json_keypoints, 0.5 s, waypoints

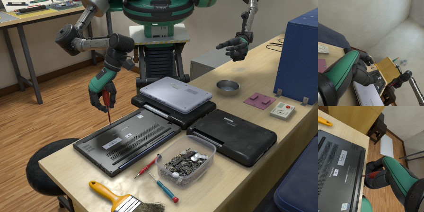R 526 -235 88, -9 13 -99, 31 -94 -15, 9, tips 14 33 124, 24 57 125, 6 57 125, -10 43 56, -22 42 51. L 362 212 207, 37 -93 -2, -93 -36 -3, 42, tips 15 -18 124, 23 -75 126, 6 -75 125, -10 -40 66, -21 -39 60. Base. Camera 1373 -137 584, -85 8 -51, 11 99 -2
{"right": {"points": [536.5, -250.1, 206.4, 521.1, -221.1, 90.1, 530.3, -248.4, 85.7], "thumb": [13.9, 32.7, 124.2], "index": [24.2, 57.3, 125.2], "middle": [6.2, 56.5, 124.9], "ring": [-9.8, 43.5, 55.8], "little": [-21.6, 42.3, 50.5]}, "left": {"points": [318.3, 323.4, 209.5, 333.4, 200.4, 206.1, 390.9, 223.0, 208.1], "thumb": [14.5, -18.1, 124.5], "index": [23.2, -74.8, 125.6], "middle": [5.9, -74.9, 125.4], "ring": [-10.2, -40.4, 66.1], "little": [-21.4, -38.8, 59.6]}, "base": [0.0, 0.0, 0.000]}

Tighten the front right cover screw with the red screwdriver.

{"right": {"points": [539.0, -248.1, 201.1, 520.3, -225.7, 84.2, 530.1, -243.5, 81.0], "thumb": [22.9, 53.7, 117.2], "index": [22.0, 47.4, 121.2], "middle": [5.9, 50.0, 122.1], "ring": [-9.9, 43.6, 55.7], "little": [-21.2, 42.4, 50.5]}, "left": {"points": [319.2, 323.1, 209.5, 334.1, 200.1, 206.0, 391.9, 222.7, 208.0], "thumb": [14.6, -18.2, 124.5], "index": [23.2, -74.9, 125.5], "middle": [5.9, -75.0, 125.4], "ring": [-10.2, -40.5, 65.6], "little": [-21.1, -38.8, 59.6]}, "base": [-0.1, 0.2, 0.001]}
